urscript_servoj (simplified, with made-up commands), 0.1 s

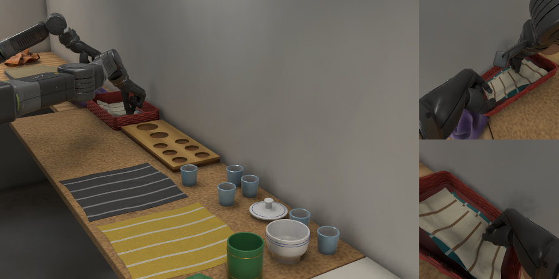R joints 98 -9 -90 32 -115 62 -121, 725 62 27, -4 15 -99, 99 -15 -7, 0, tips 15 42 126, 16 54 126, 7 45 63, -10 43 56, -22 41 51. L joints 90 35 -55 72 70 -76 11, 678 201 133, -4 -10 -99, -93 37 0, 4, tips 15 -33 124, 16 -60 125, 6 -44 75, -10 -40 66, -21 -39 60. Torso joints 165. Base. Camera -380 -1375 602, 68 65 -35, 69 -72 0
right: servoj([1.7126, -0.1596, -1.5658, 0.5594, -2.0123, 1.0824, -2.1156])
right: rq_move(255)
right: set_thumb([0.015, 0.042, 0.126])
right: set_index([0.016, 0.054, 0.126])
right: set_middle([0.007, 0.045, 0.063])
right: set_ring([-0.010, 0.043, 0.056])
right: set_little([-0.022, 0.041, 0.051])
left: servoj([1.5690, 0.6051, -0.9564, 1.2551, 1.2297, -1.3318, 0.1899])
left: rq_move(244)
left: set_thumb([0.015, -0.033, 0.124])
left: set_index([0.016, -0.060, 0.125])
left: set_middle([0.006, -0.044, 0.075])
left: set_ring([-0.010, -0.040, 0.066])
left: set_little([-0.021, -0.039, 0.060])
set_torso([0.165])
set_base([0.000, 0.000, 0.0000])

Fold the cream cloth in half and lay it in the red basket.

right: servoj([1.7130, -0.1561, -1.5690, 0.5679, -2.0180, 1.0809, -2.1030])
right: set_thumb([0.017, 0.061, 0.119])
right: set_index([0.020, 0.035, 0.118])
right: set_middle([0.007, 0.045, 0.062])
right: set_ring([-0.010, 0.044, 0.055])
right: set_little([-0.021, 0.041, 0.051])
left: set_index([0.016, -0.061, 0.125])
left: set_ring([-0.011, -0.040, 0.066])
set_base([0.000, 0.000, 0.0002])
